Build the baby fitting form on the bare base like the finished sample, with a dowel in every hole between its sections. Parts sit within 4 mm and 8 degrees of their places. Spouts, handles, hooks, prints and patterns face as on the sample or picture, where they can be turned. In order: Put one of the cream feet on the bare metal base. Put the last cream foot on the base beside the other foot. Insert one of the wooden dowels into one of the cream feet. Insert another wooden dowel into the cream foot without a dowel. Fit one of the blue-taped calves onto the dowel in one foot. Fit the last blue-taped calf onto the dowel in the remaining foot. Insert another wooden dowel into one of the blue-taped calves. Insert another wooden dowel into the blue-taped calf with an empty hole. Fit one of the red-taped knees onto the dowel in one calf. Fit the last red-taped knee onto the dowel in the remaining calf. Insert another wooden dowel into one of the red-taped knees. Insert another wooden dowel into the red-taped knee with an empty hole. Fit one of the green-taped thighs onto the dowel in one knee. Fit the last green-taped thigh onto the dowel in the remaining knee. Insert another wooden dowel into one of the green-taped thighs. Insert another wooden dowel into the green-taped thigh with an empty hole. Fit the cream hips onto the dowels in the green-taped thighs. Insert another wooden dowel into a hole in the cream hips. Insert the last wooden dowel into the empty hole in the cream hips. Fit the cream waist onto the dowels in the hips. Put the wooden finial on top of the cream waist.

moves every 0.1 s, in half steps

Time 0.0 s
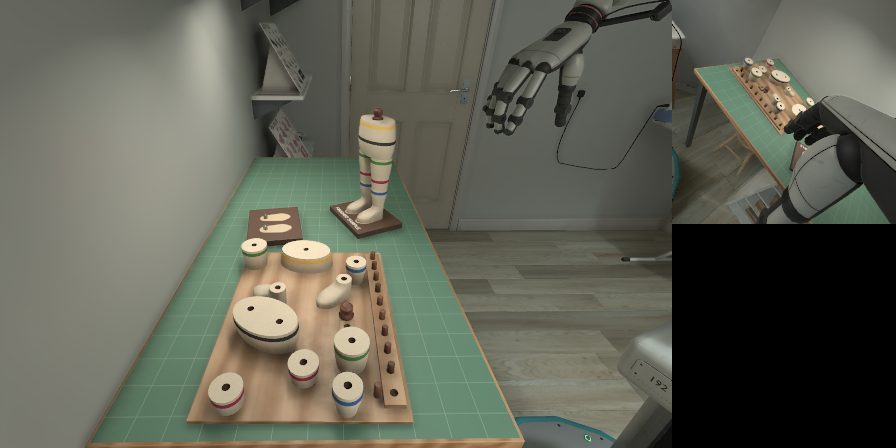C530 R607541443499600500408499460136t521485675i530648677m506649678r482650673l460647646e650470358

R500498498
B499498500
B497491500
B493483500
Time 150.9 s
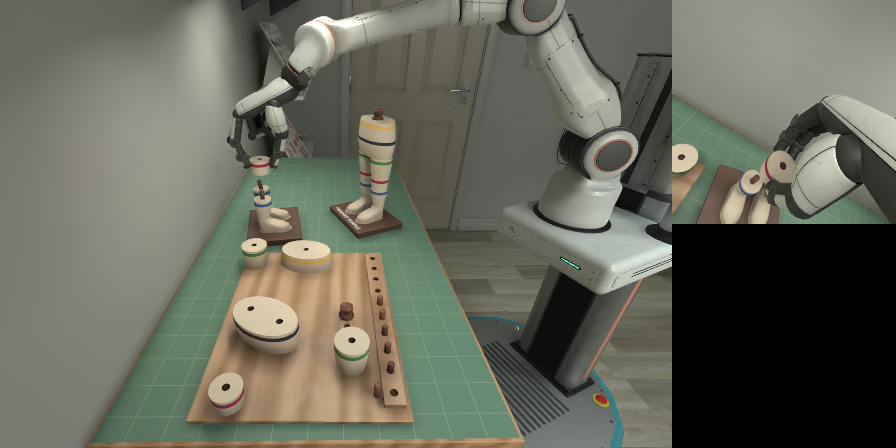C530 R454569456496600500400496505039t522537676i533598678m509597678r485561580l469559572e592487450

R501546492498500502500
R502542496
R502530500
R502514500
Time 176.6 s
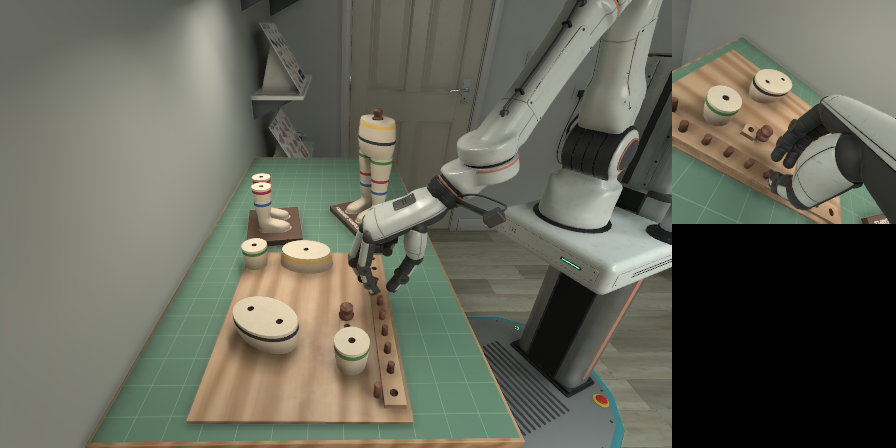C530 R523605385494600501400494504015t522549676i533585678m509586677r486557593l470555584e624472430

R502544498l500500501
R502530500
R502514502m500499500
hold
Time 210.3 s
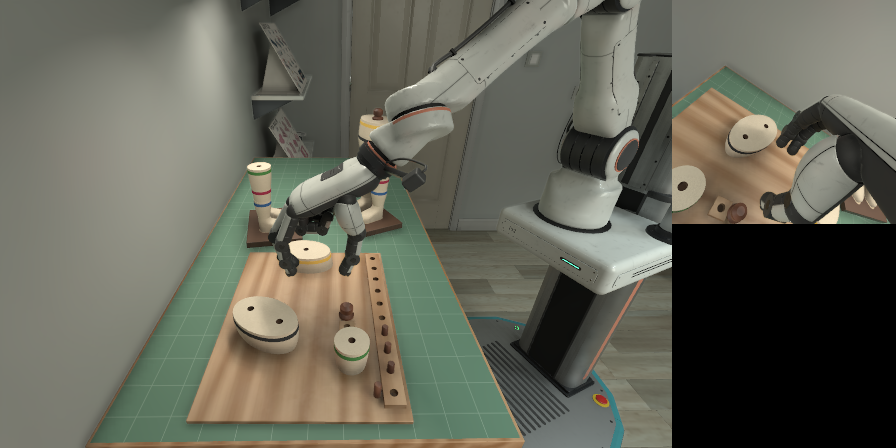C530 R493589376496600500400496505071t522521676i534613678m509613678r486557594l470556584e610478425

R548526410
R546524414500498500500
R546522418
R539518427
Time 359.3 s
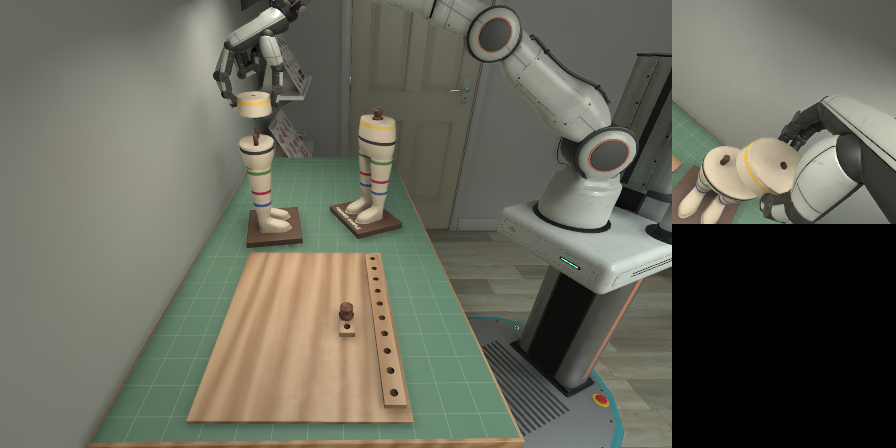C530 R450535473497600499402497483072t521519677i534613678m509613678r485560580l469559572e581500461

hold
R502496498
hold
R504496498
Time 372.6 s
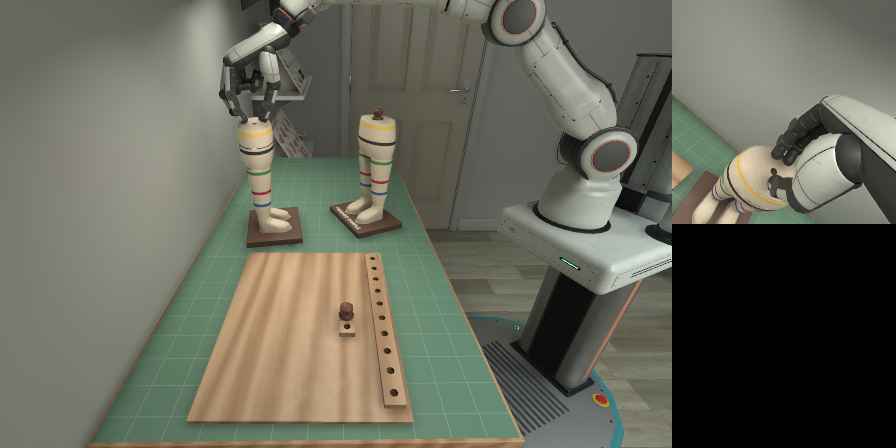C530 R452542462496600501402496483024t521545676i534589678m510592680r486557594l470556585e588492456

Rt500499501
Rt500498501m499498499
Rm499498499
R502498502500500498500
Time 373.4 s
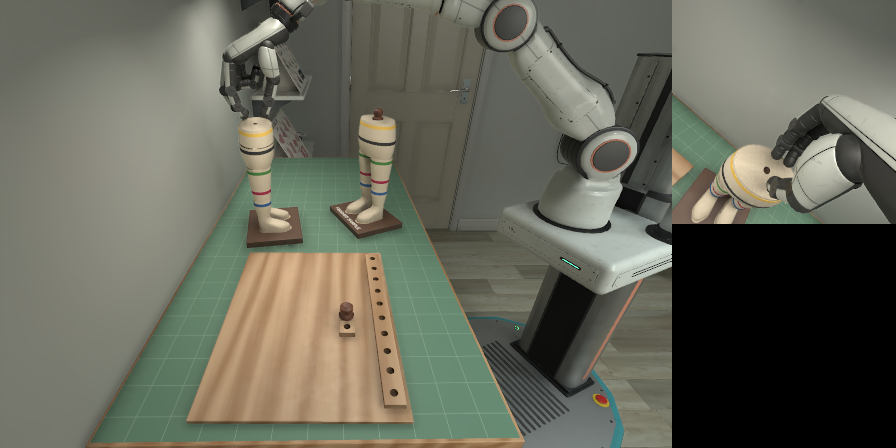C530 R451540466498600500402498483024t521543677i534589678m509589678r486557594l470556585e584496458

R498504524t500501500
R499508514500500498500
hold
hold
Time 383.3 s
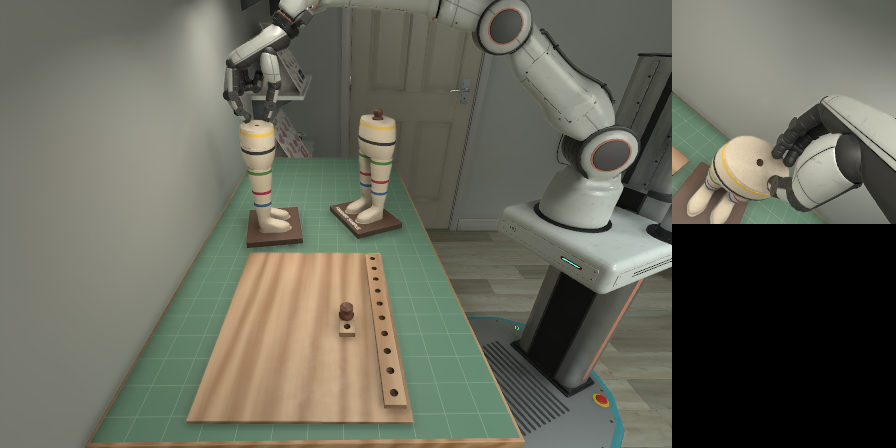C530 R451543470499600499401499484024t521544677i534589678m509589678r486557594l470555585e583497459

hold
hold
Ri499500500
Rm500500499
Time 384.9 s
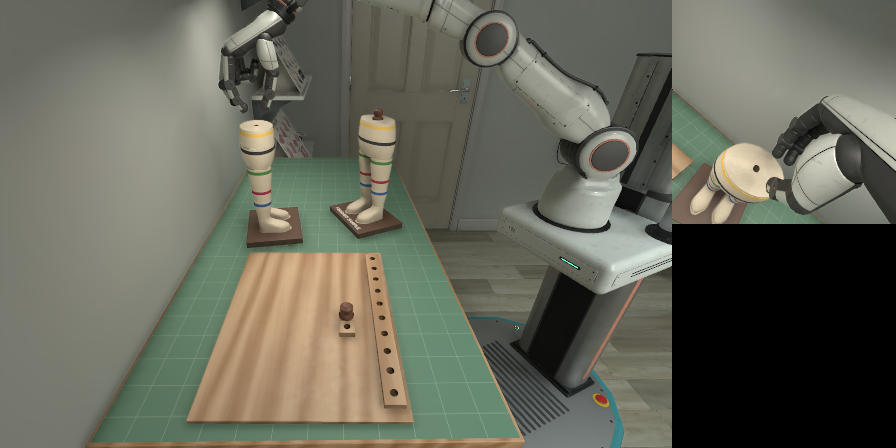C530 R452536468502600500402502482031t521540677i533593678m509593678r486557594l470555585e580501459

R537494445
R546502430502502500500
R554508418
R558514411500502500500
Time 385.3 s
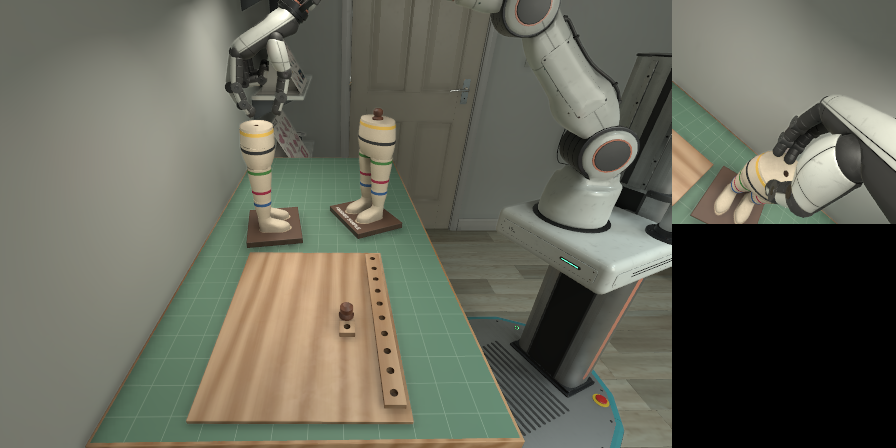C530 R461537453502600500401502483035t521538677i533595678m509594678r486557594l470555585e593486452

R558520411500504502500
R556524413500504502500
R556528415500504500500
R556532415500504500500
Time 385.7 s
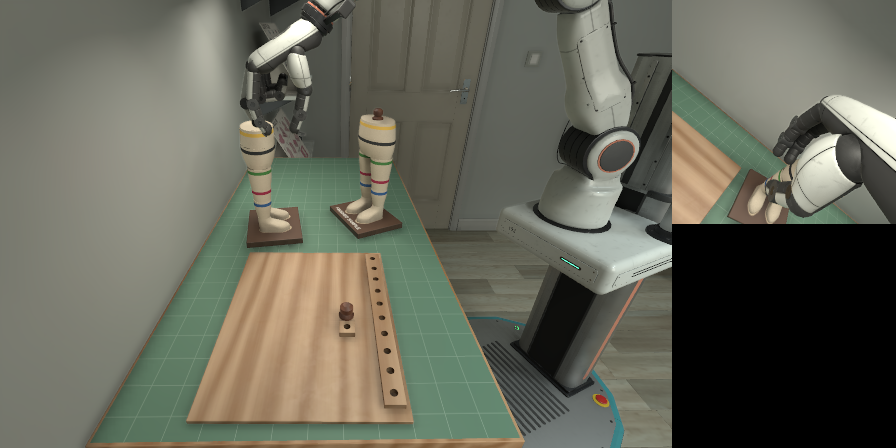C530 R472543433500600500401500486035t521538677i533595678m509594678r486557594l470555585e608477445

R556534415498506500500
R556536417498508500500
R554540418500508500500
R554544418500506500500
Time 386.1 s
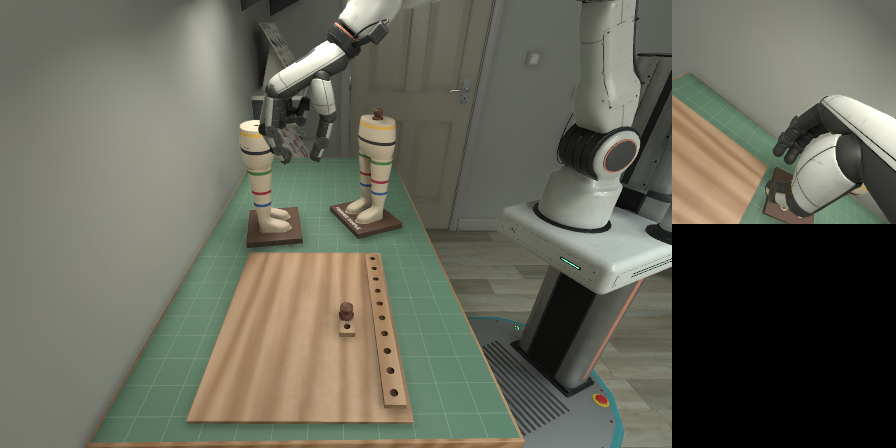C530 R484551414499600500400499492035t521538677i533595678m509594678r486557594l470555585e618472440

R551548422498508500500
R551554422498508500500
R549558426500506500500
R548562430500506502500
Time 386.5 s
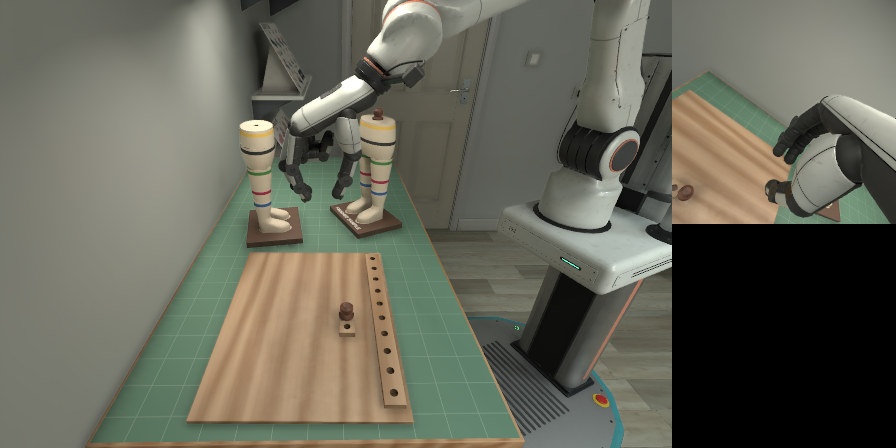C530 R495563397499600501400499497035t521538677i533595678m509594678r486557594l470555585e622471437

R544566434498506502500
R542574439498504500500
R537580445498504500500
R532584453498504500500
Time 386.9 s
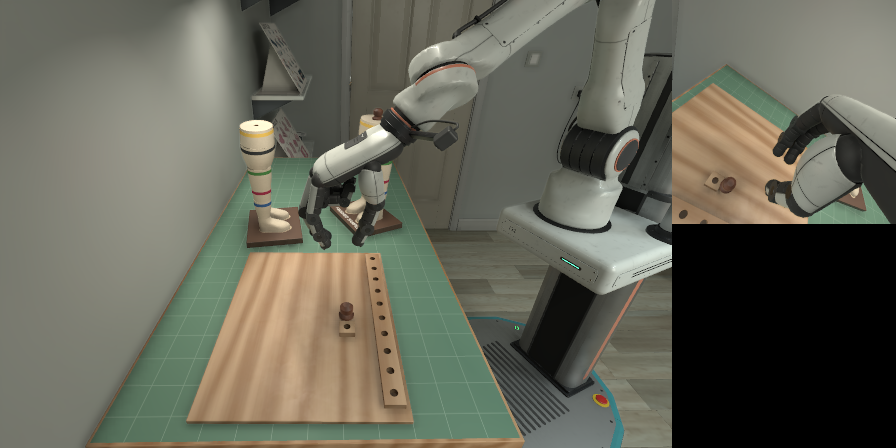C530 R503580383498600501400498502035t521538677i533595678m509594678r486557594l470555585e621472431

R525580464
R520568476
R513548485498502500500
R507526495
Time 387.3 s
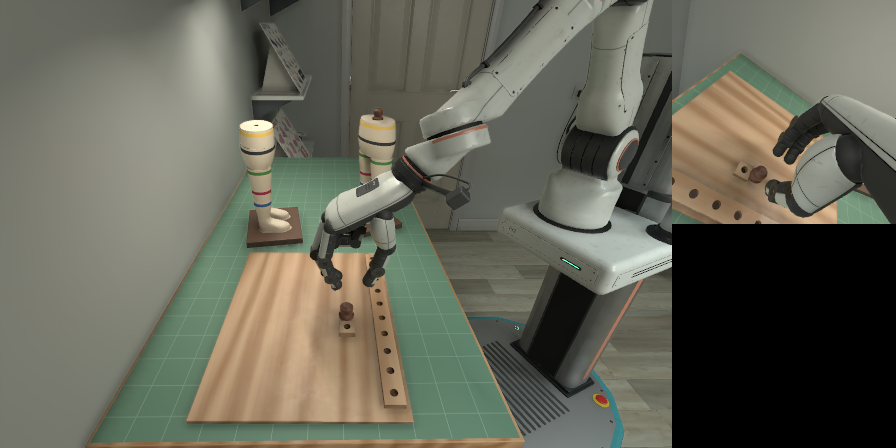C530 R507595377498600500400498503035t521538677i533595678m509594678r486557594l470555585e617475426

hold
R502500502
hold
hold
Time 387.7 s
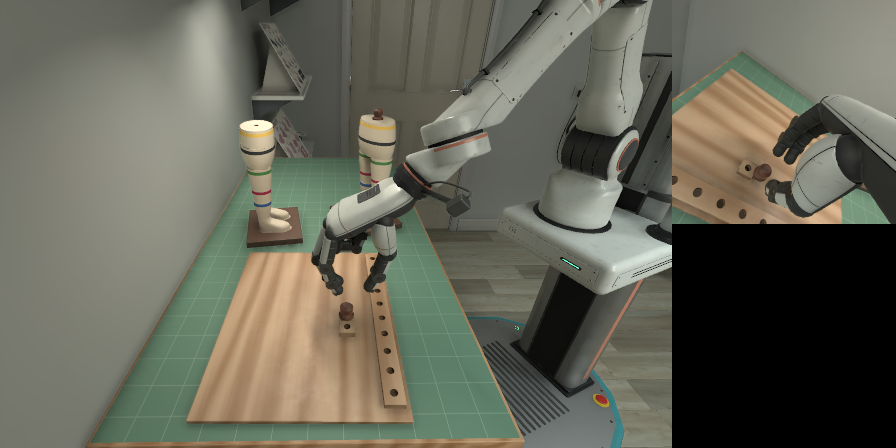C530 R508596377498600500400498503035t521538677i533595678m509594678r486557594l470555585e616476426

R498504502
R492516499
R490532497500500502500
R492546497500500504500
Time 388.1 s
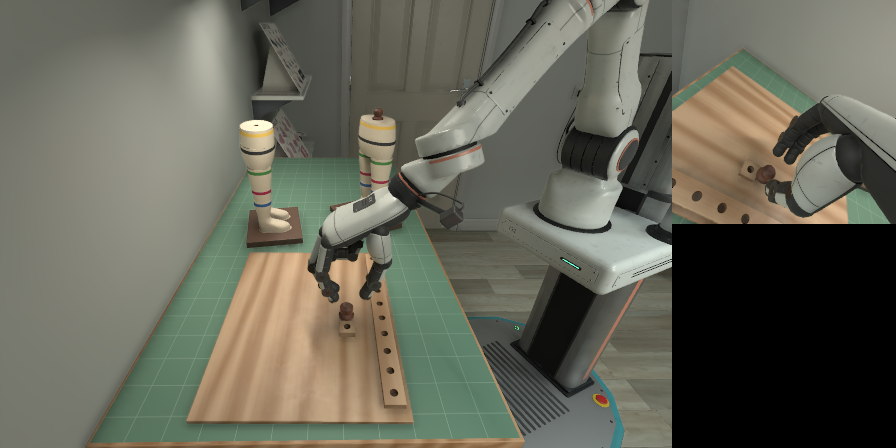C530 R506602376497600500400497503035t521538677i533595678m509594678r486557594l470555585e613477424

R498548498
R500536500
R502520502500500502500
R502506502
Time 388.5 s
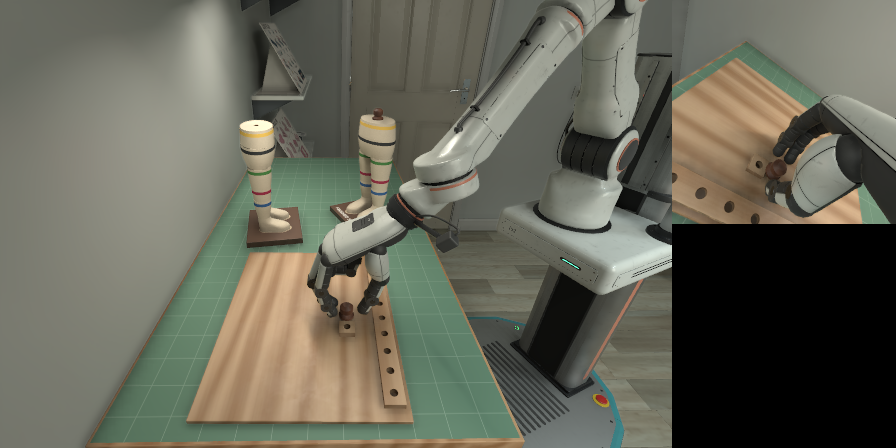C530 R505609376496600500400496503035t521538677i533595678m509594678r486557594l470555585e610480422

hold
hold
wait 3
R499498506
hold
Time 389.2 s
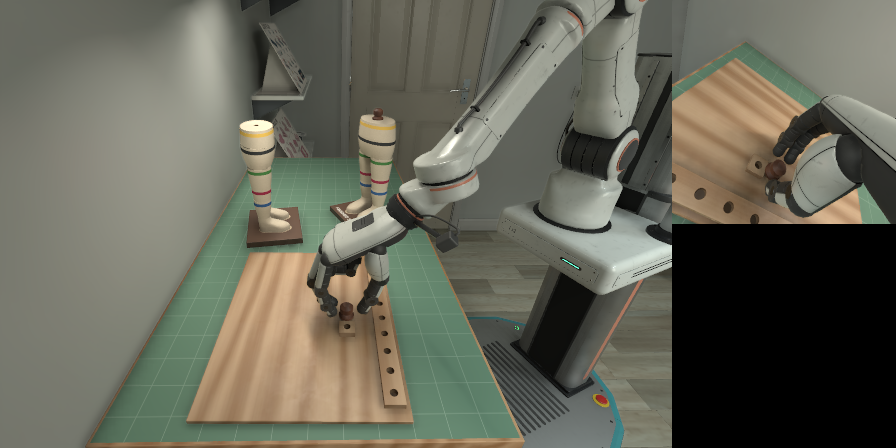C530 R505609376496600500400496504035t521538677i533595678m509594678r486557594l470555585e609480422

hold
hold
R502500498t500506500i500495500m500494500
R504500496
Rt500506500i500495500m500494500
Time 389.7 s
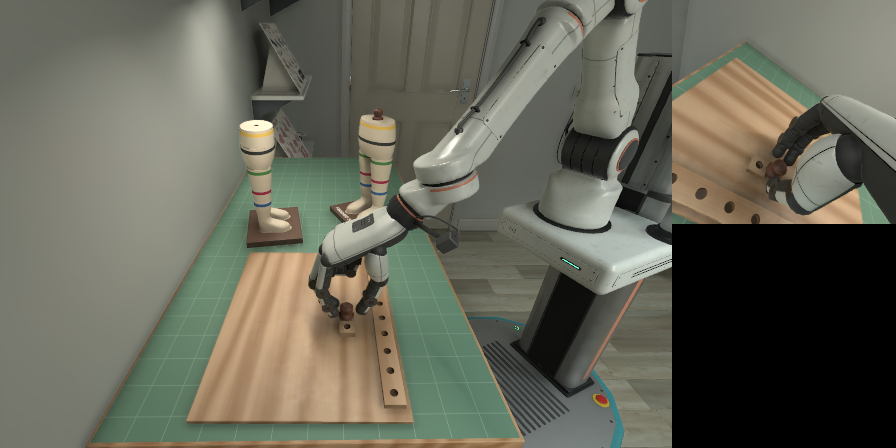C530 R505609376496600500400496503027t521542677i533591678m509590678r486557594l470555585e609480421

Rt500505500i500495500m500494500
Rt500504500i500495500m500494500
Rt500504500i500495500m500494500
Rt500499500i500494500m500499499
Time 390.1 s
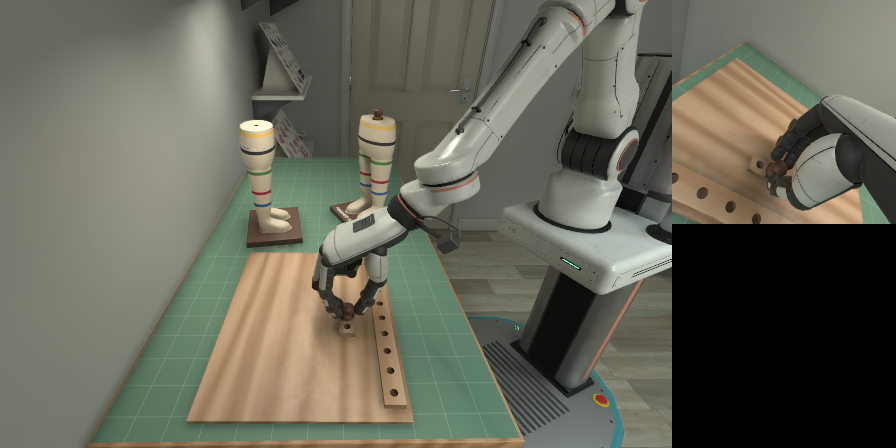C530 R505609376496600500400496503018t522546677i533586678m509584679r486557594l470555585e610480421

Rt500505498i500498499m500497498
Rt501515496i499495498m500493497r500501497l500501497
R500496502t502519495i499495498m499492497r500500496l501500496
R500480504t501517495i499494498r500500496l501501496
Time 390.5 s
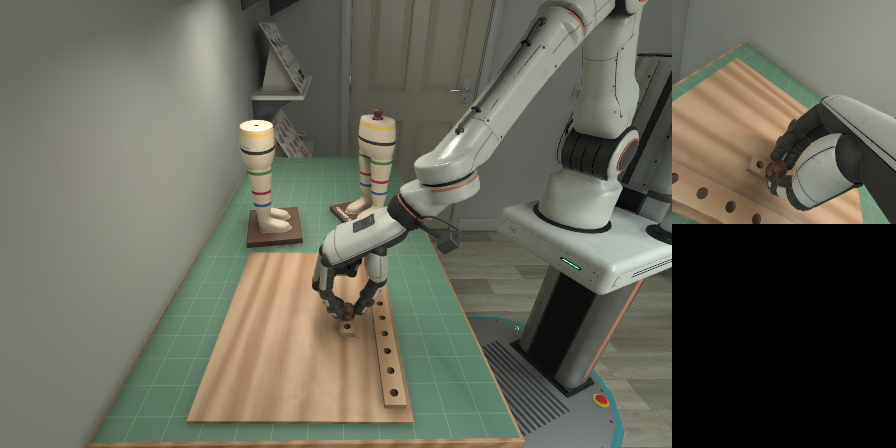C530 R505609376496600500400496503015t522547676i534585678m509584678r486557591l470556582e610480421

R497460508i499492497m499491496r500500496l501501496
R492434517r500500496
R488416525r500501496l500501497
R481406536t501516495r500501496l500501497
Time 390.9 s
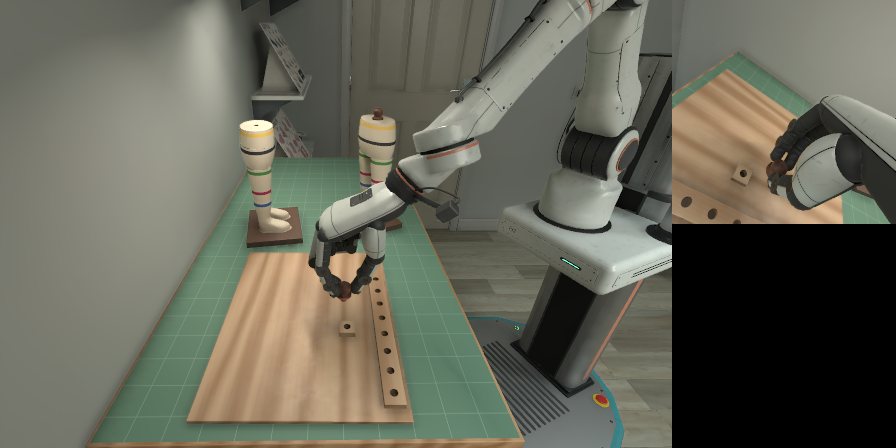C530 R503596379495600500400495503015t522548676i534585678m508583678r486557587l470557578e615476426

R476408548r500501496l500501497
R469410557t501519494i498491497m500491496r500501496l500501497
R464412561502502500500i498490497m500490496r499501496l500501497
R464416565r499501497l500501497
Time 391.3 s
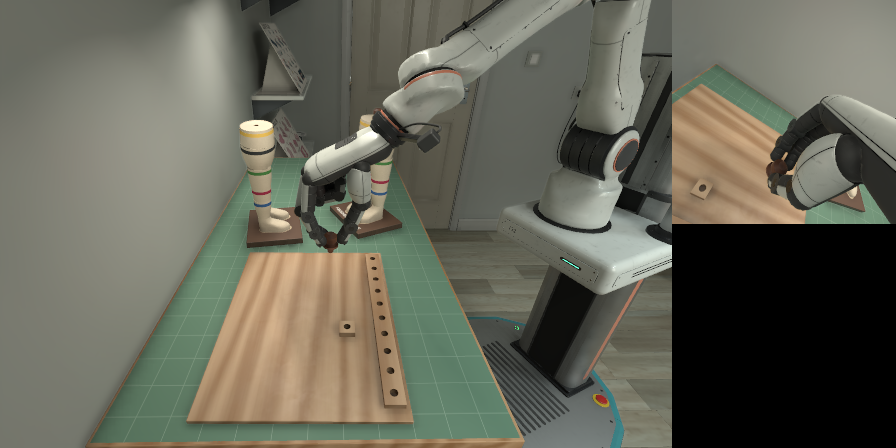C530 R497576390496600500400496504014t522548676i534585678m509583678r486558582l469559574e620473433

R464420567t502522493i498489497m500489496r499502498
R459422571
R459426573m499489495r500502499
R459430577i497489496r500502499
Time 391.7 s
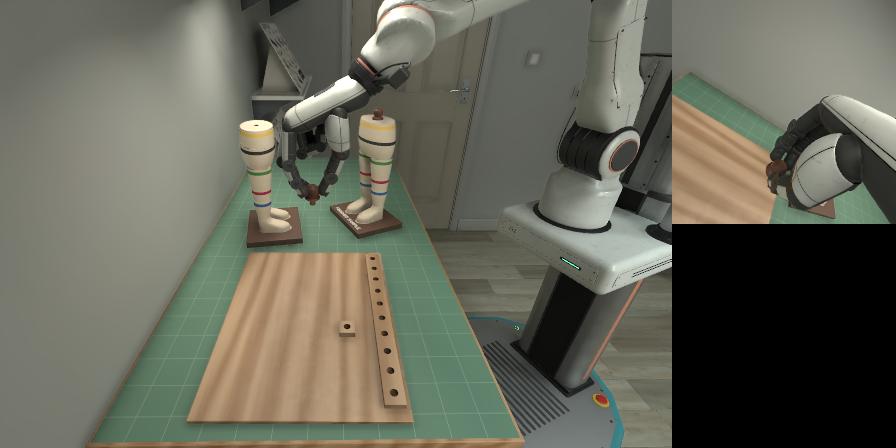C530 R488559405496600500400496504014t522548676i534584678m509583678r486560580l469559572e621472438

R457430578
R455434578
R455440578
R454444584
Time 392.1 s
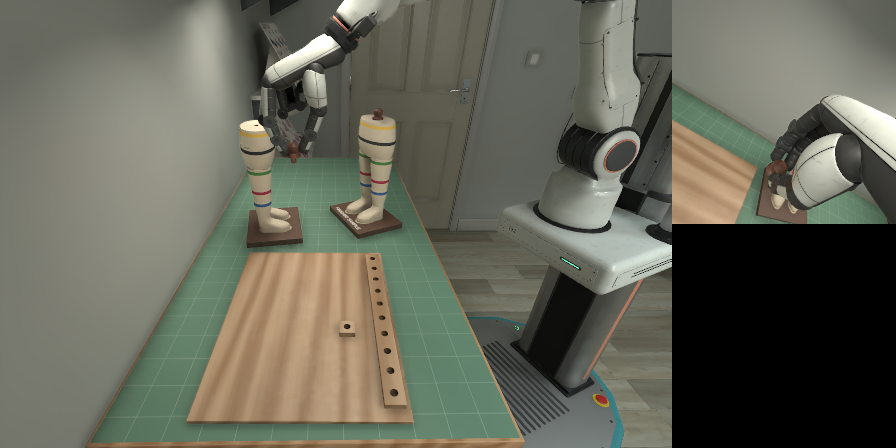C530 R478545422496600500400496504014t522548676i533584678m508583678r486561579l469559572e616473441

R452448586
R450452588
R450460588
R450470590
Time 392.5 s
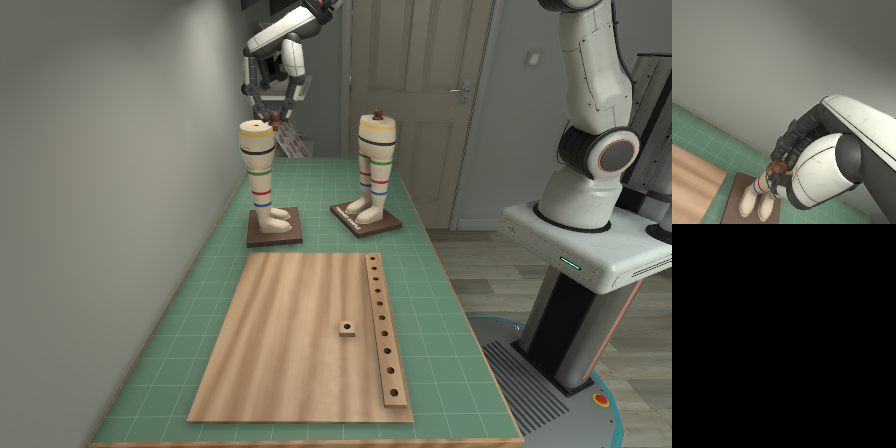C530 R467535441497600500400497504014t522548676i533584678m508583678r486561579l469559572e606478446

R448476592502502502500
R450486588
R455494580
R466502561
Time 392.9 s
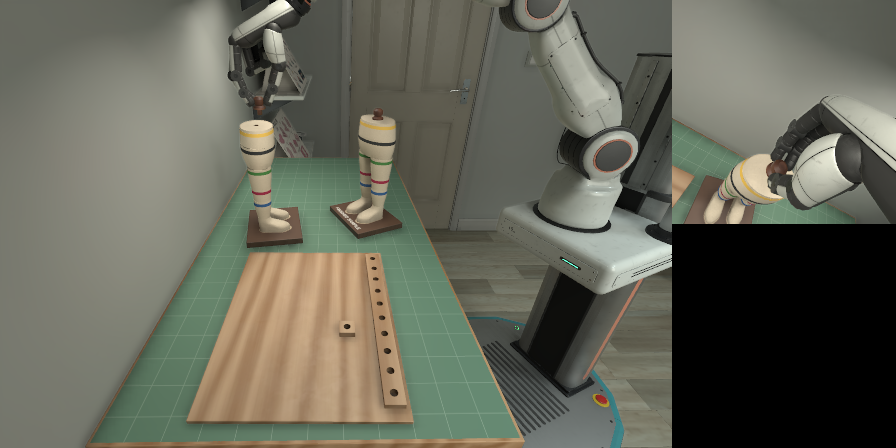C530 R456532461496600500400496504014t522548676i533584678m508583678r486561579l469559572e593487452

R478504540
R492500519
R500498504
Rt501519494i498490496m500492496
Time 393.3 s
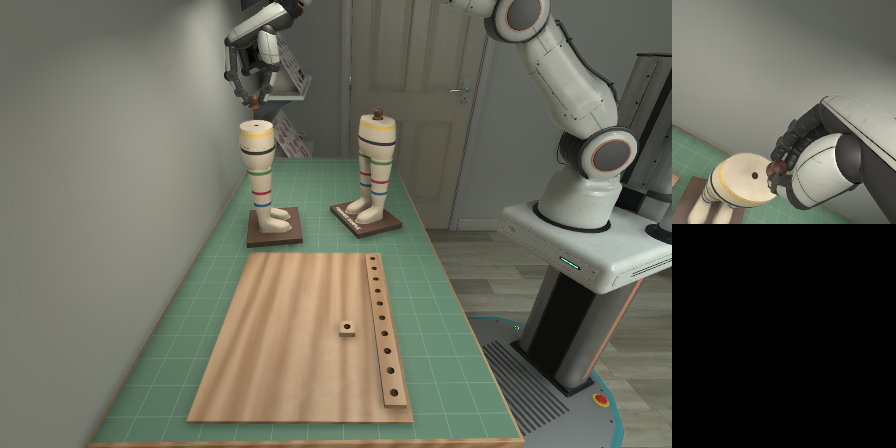C530 R452533467496600500400496504014t522548676i533584678m508583678r486561579l469559572e589491455

Rt500515495i499492497m500493497
hold
hold
R504498496
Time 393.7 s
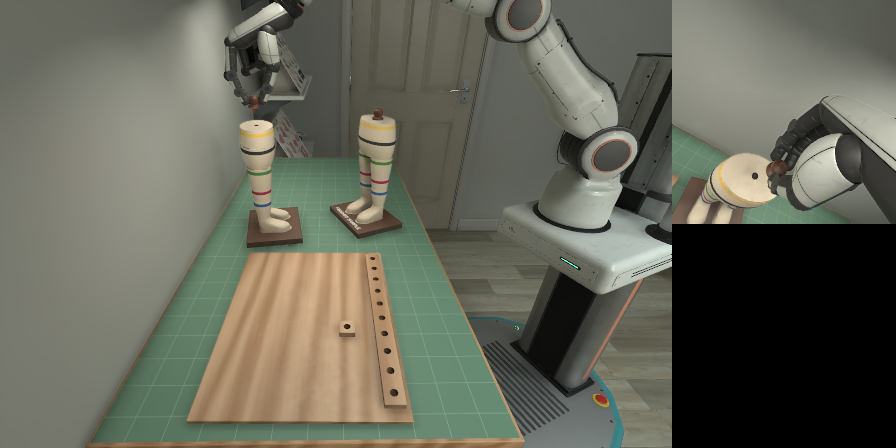C530 R452533466496600501400496504015t522548676i534584678m508583678r486561579l469559572e589490454

R505498494
R504496496
hold
hold
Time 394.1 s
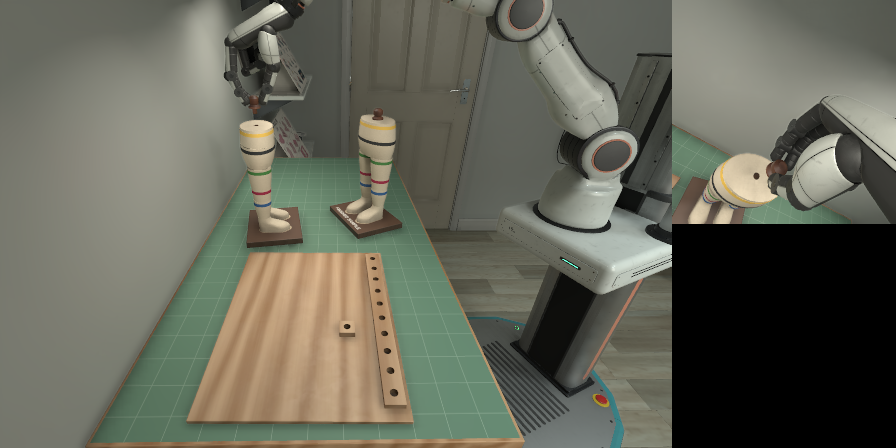C530 R453533466496600501400496504015t522548676i534584678m508583678r486561579l469559572e589490454

hold
R505506490
R508514483
R506520482
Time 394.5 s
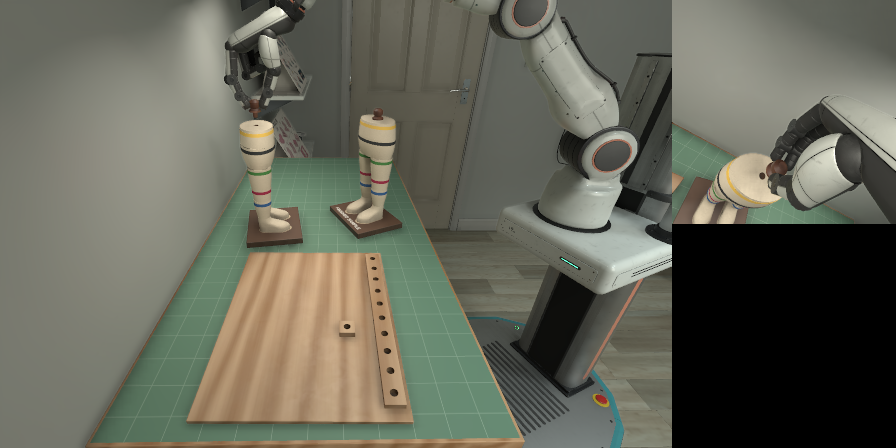C530 R453535463496600501400496504015t521548676i534584678m508583678r486561579l469559572e591489453

R505520490
R504514496
hold
hold
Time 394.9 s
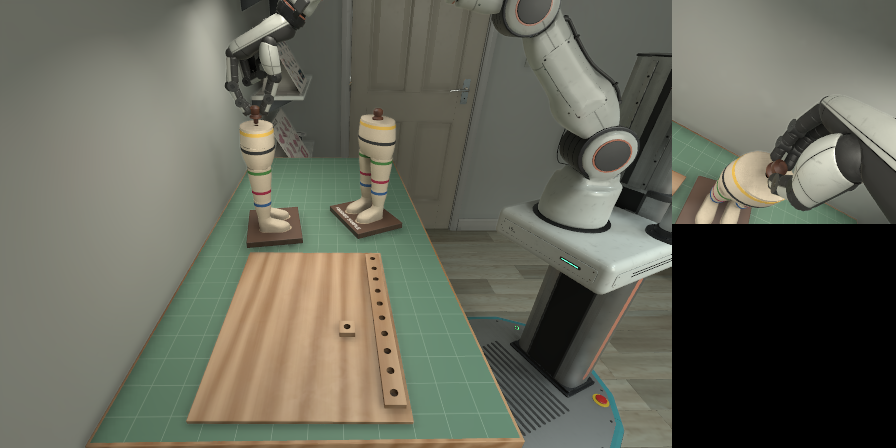C530 R453538463496600501400496505015t521548676i534584678m508583678r486561579l469559572e592488453

hold
hold
R502502500
R502504500
R502508500
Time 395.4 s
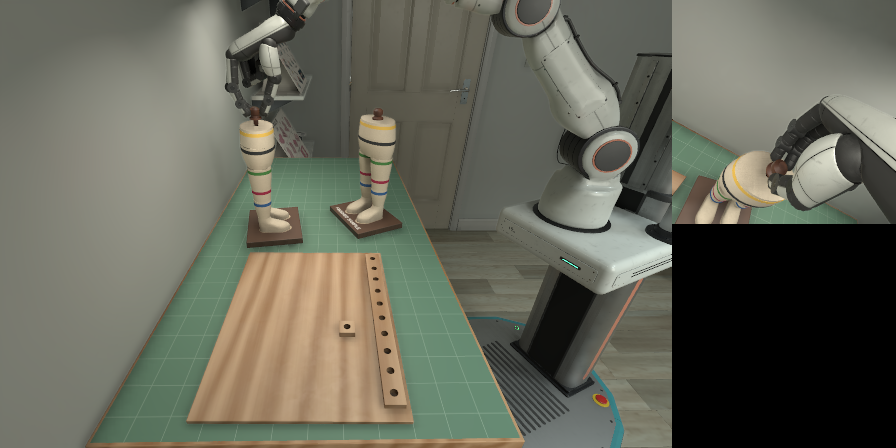C530 R453539463496600501400496505015t521548676i534584678m508583678r486561579l469559572e591488453

R504508500
R504508500
R502508500
R500512500t501516495i498491497
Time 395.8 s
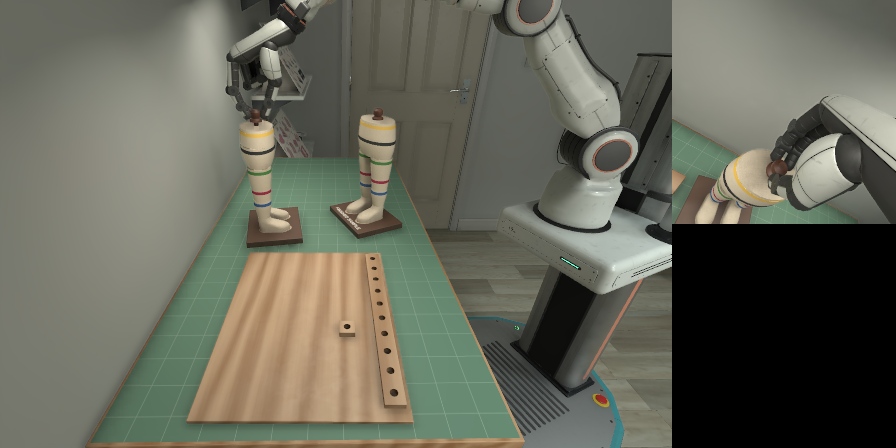C530 R453540463495600501400495505014t521548676i534584678m508583678r486561579l469559572e592488453

R500516500t501519494i497490497m500492497
R502516500t502522493i497489496m500490496
R504518500
R504520500i498488496
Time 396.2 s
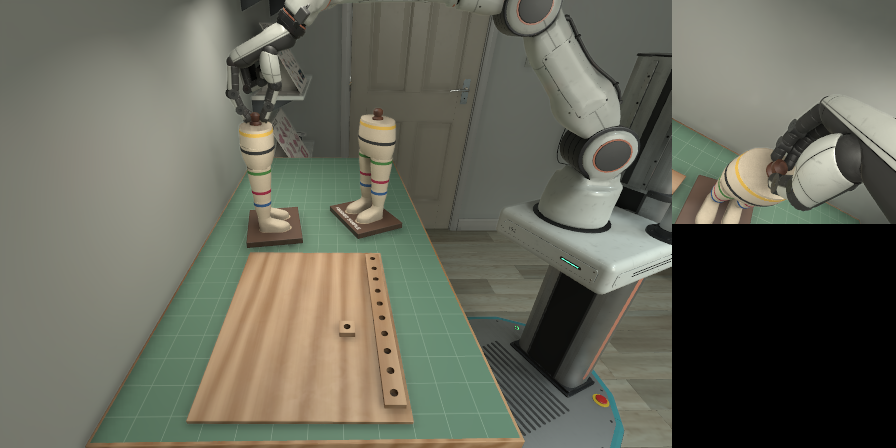C530 R453542463495600501400495504014t522548676i533584678m509583678r486561579l469559572e592488453

R506520501
R506520501
R506524501
R502498500500500500500
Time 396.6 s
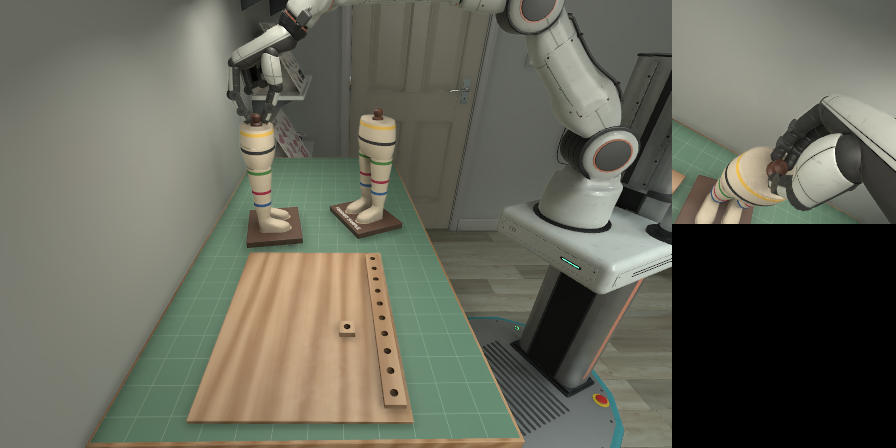C530 R453543463494600501400494504014t522548676i533584678m509583678r486561579l469559572e593487453

R500498500500500498500i498490497m499489495
hold
hold
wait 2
R502498502498500498500
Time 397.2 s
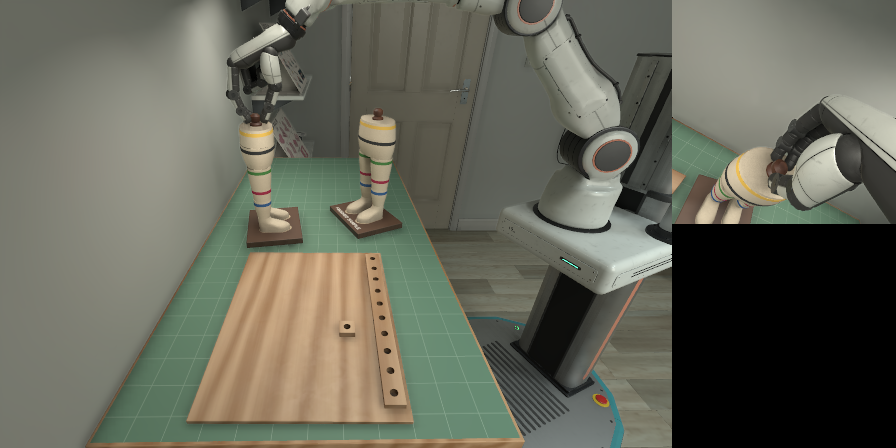C530 R453543463495600501400495504014t522548676i533585678m508583678r486561579l469559572e592487453

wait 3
Rt501511497i499495498m500495498
R502496500t499500500i500499500m500499500
Rt500499500i500501500m500501500
R502496498t500499500i500502500m500502500
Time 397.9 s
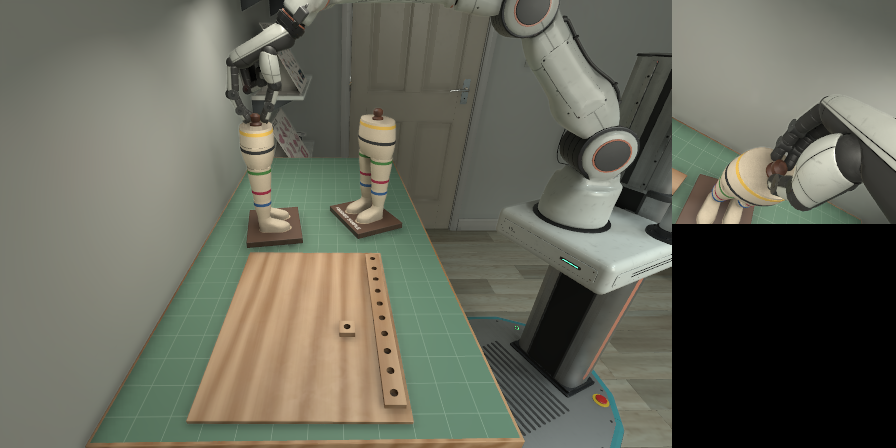C530 R453542463496600500400496504017t521546677i534585678m508584678r486561579l469559572e591488453

R504494498t500499500i500502500m500502500
R504490498t500498500i500503500m500503500
R504486500t500491500i500508500m500511500r500498505l501498505
R502482500t500493500i500507500m500510500l500498505
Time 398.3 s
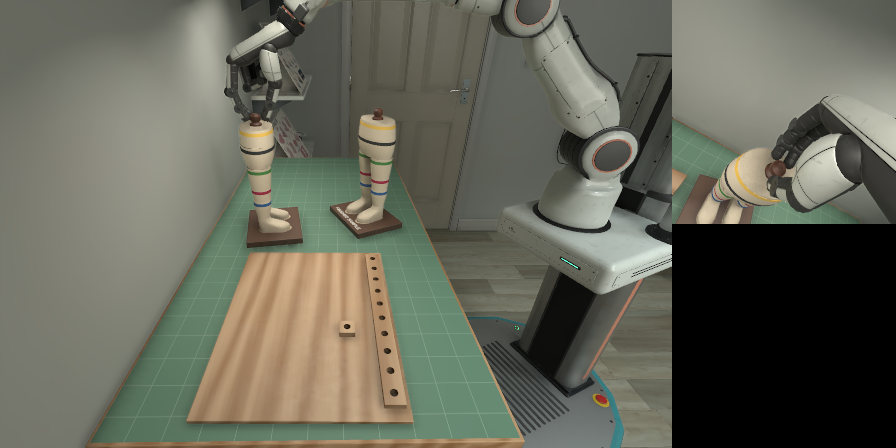C530 R453541463496600500400496504025t521543677i534590678m508589678r486560580l469559573e591488453

R502470500m501506500r500497510l501497508
R502458498l501498506
R504460498r500500505l500500504
R504474500r500500503l500500502
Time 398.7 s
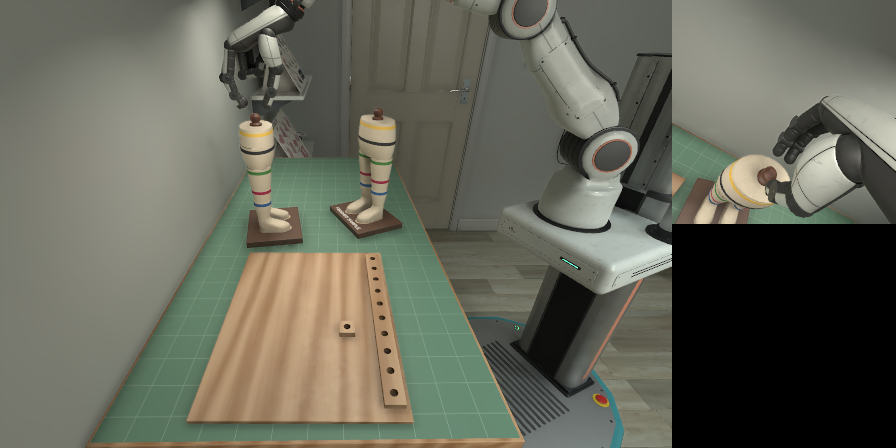C530 R453534463496600500400496504035t521538677i534595678m509595678r486558590l469556581e590489453

R502486500r500500503l501500503
Rl501500502
Rr500499502l501500502
hold
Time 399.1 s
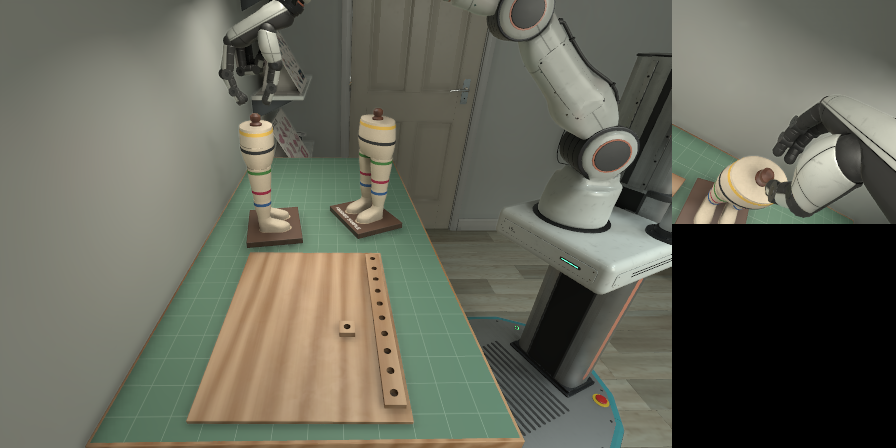C530 R453532463496600500400496504035t521538677i534595678m509595678r486557593l470556584e590490453

R506496501t500497500i500503500m500503500
R512490499t500492500i500508500m500508500
R522484498t500488500i500512500m500512500
R547486496
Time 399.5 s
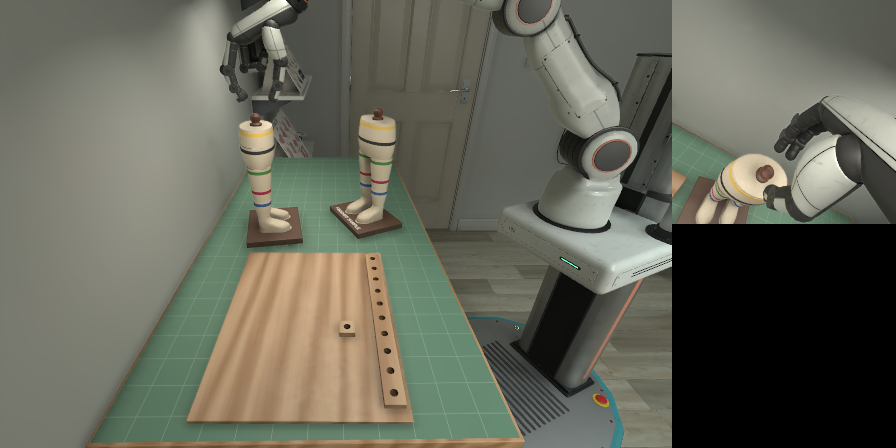C530 R456530463496600500400496504054t521529677i534604678m509604678r486557594l470556584e592488453

R571488496
R587488498
R591492496
R587494496
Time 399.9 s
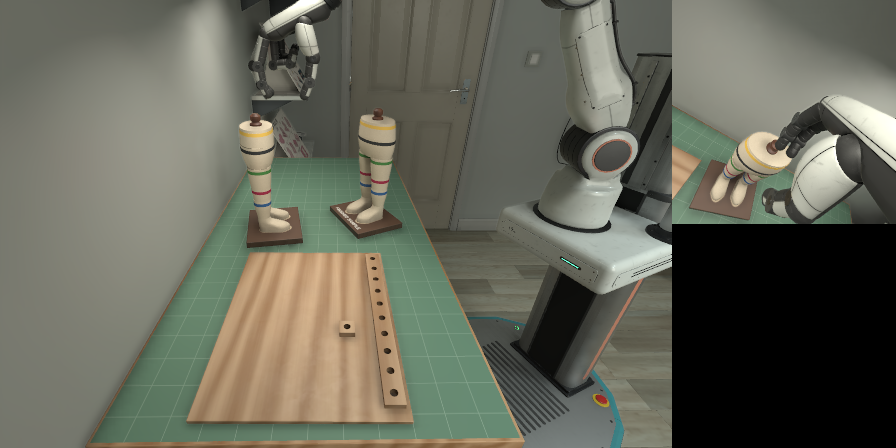C530 R474529462495600500400495505060t521526677i534607678m509607678r486557594l470556584e611476451

R579496495
R558496497500500498500
R538498497
R518498500
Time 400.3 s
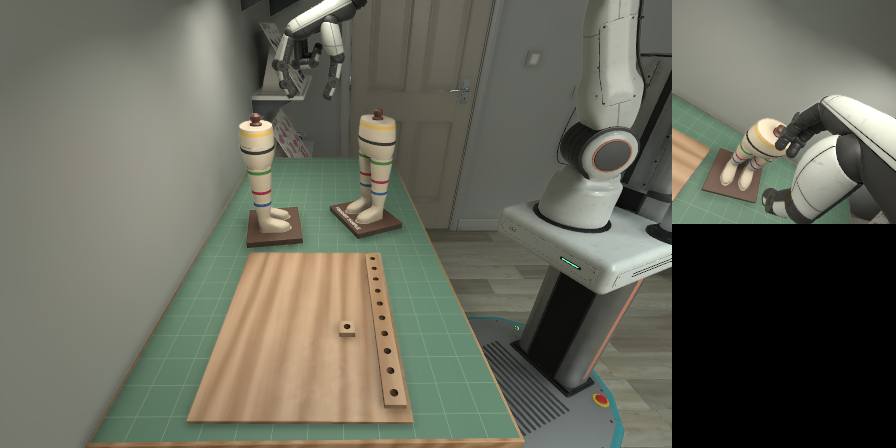C530 R485528461495600500400495505060t521526677i534607678m509607678r486557594l470556584e624470450

R506498501
hold
hold
hold
